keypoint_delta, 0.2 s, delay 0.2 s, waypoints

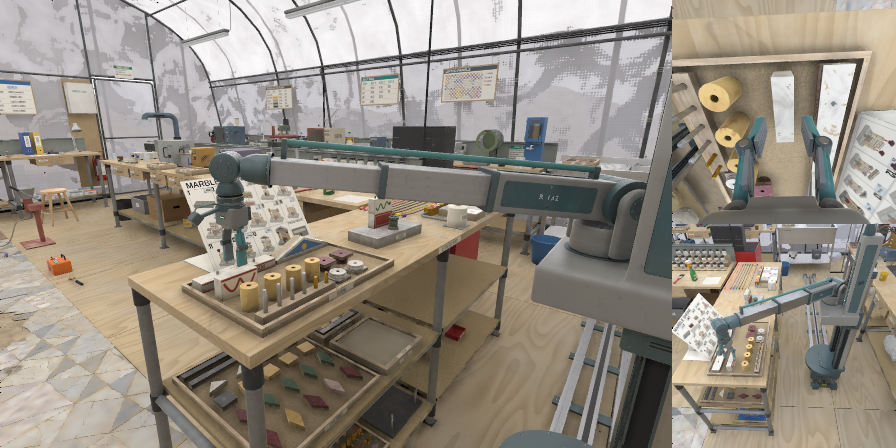R -256 326 854, 0 100 0, -76 0 65, 44. Base. Camera 1294, 0 27 96, 100 0 0

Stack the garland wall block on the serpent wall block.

R500521500503500497497500503 B500499500
